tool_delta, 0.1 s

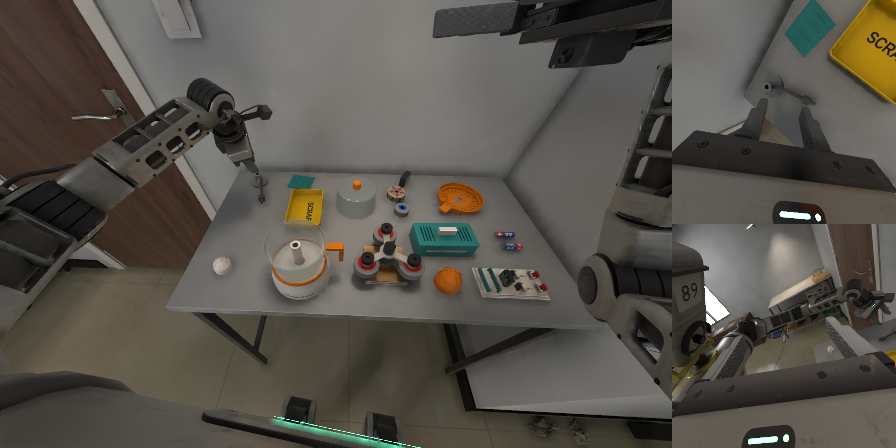R 111 19 232, -100 7 -7, -5 28 96, 110. L -232 350 536, -2 89 46, 32 44 -84, 45. Base. Head 9 49. Camera 1316, 0 75 66, 100 0 0

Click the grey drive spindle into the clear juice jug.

R500500500 L498504504501498517500 B500500500
